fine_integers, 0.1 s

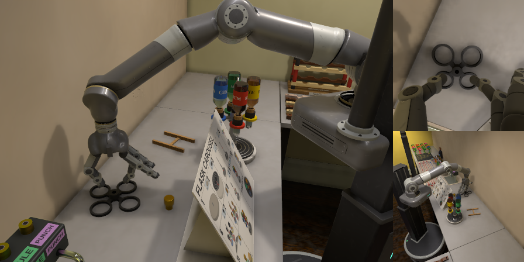R 321 663 75, 0 -2 -100, -12 -99 2, 52, tips 0 -38 176, 30 122 159, 0 37 178, -30 125 157. Base. Camera -481 759 660, 80 -37 -47, -40 -91 3
32142,66264,7531,31184,-1856,-33,5163,0,-3842,17577,3034,12216,15930,0,3650,17833,-3034,12480,15694,0,0,0

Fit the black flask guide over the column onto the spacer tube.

32147,66391,7003,31190,-1853,-33,5226,0,-3882,17584,3034,12613,15544,0,3685,17839,-3034,12507,15690,21,0,-3
